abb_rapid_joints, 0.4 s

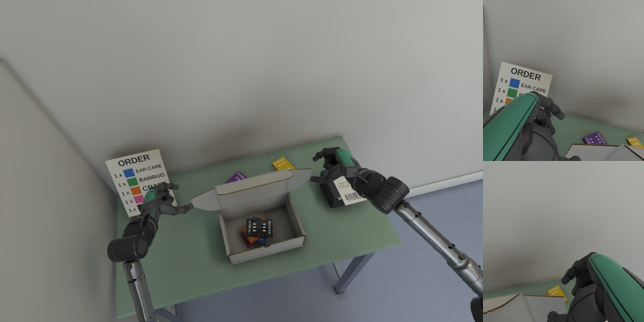R joints 84 27 -50 81 42 -58 76, 747 -62 239, 35 62 -70, 92 -35 15, 29, tips 15 16 124, 15 77 125, 6 44 74, -9 41 66, -22 39 59. L joints 65 29 -3 76 46 -71 44, 738 312 225, 38 -67 -64, -88 -48 -2, 40, tips 15 -9 124, 15 -85 125, 6 -44 74, -10 -40 66, -22 -39 60. Torso joints 163. Base. Camera 308 149 933, 59 -2 -81, -14 -99 -8
T_ROB_R: MoveAbsJ [83.7,27.3,-49.7,80.7,41.7,-58.3,76.2], vmax, fine, tool0;
T_ROB_R: g_MoveTo 29.3;
T_ROB_R: Set_thumb [15.2,16.2,124.2];
T_ROB_R: Set_index [14.9,77.4,125.4];
T_ROB_R: Set_middle [6.3,43.5,74.2];
T_ROB_R: Set_ring [-9.5,40.6,66.2];
T_ROB_R: Set_little [-21.6,39.0,59.0];
T_ROB_L: MoveAbsJ [65.0,29.0,-2.5,75.9,45.8,-71.0,44.0], vmax, fine, tool0;
T_ROB_L: g_MoveTo 40.4;
T_ROB_L: Set_thumb [15.2,-8.8,124.1];
T_ROB_L: Set_index [15.2,-84.7,125.2];
T_ROB_L: Set_middle [6.2,-43.7,74.4];
T_ROB_L: Set_ring [-9.5,-40.5,66.0];
T_ROB_L: Set_little [-21.6,-39.0,59.5];
Set_torso [162.6];
Set_base [0.0,0.0,0.0];

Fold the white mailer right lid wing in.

T_ROB_R: MoveAbsJ [83.3,25.6,-46.5,70.1,52.8,-54.3,69.3], vmax, fine, tool0;
T_ROB_R: Set_thumb [15.4,16.3,124.2];
T_ROB_R: Set_index [15.1,78.0,125.1];
T_ROB_R: Set_middle [6.3,43.6,74.0];
T_ROB_R: Set_ring [-9.5,40.7,65.5];
T_ROB_R: Set_little [-21.3,39.0,58.6];
T_ROB_L: MoveAbsJ [64.8,28.9,-2.5,76.0,45.8,-71.0,44.0], vmax, fine, tool0;
T_ROB_L: g_MoveTo 40.3;
T_ROB_L: Set_thumb [15.3,-8.7,124.0];
T_ROB_L: Set_index [15.3,-84.8,125.2];
T_ROB_L: Set_middle [6.2,-43.7,74.5];
T_ROB_L: Set_ring [-9.5,-40.5,65.7];
T_ROB_L: Set_little [-21.4,-38.9,59.5];
Set_base [-0.1,0.0,0.0];
